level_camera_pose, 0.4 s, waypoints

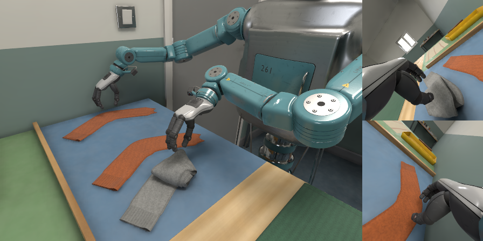R -311 360 820, 0 100 0, -85 0 -53, 44, tips 15 17 124, 21 76 125, 4 76 125. L -2 319 462, -23 93 -30, 56 38 74, 45, tips 15 -17 124, 21 -76 125, 4 -77 125. Base. Camera 1216, 1 47 88, 100 -2 0
R422590455500600500415500447044t500500500i500500500m500500500 L500580365477593470556538574045t500500500i500500500m500500500 B500500500

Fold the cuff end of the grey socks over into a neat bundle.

R422590455500600500415500447045t500499500 L500576365478593471556536575045i499499500
